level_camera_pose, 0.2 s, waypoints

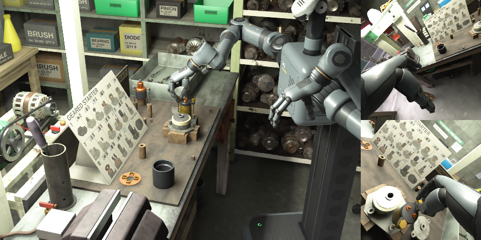R -13 884 1760, -4 100 -1, -100 -4 -4, 5, tips 16 36 123, 24 57 124, 6 58 125, -13 41 58. L 329 672 1193, 0 100 -1, 100 0 8, 96, tips 17 13 122, 29 -106 123, 6 -107 125, -18 -107 121. Base. Camera 1848, 0 49 87, 100 1 0
R497721690496600499400496496005t500500500i500500500m500500500r500500500 L582668548500600499600500508096t500500500i500500500m500500500r500500500 B500500500

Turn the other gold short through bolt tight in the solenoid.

R496721690497600502418496558000t502510497i499493497m500494497 L582668548500600500600500508096
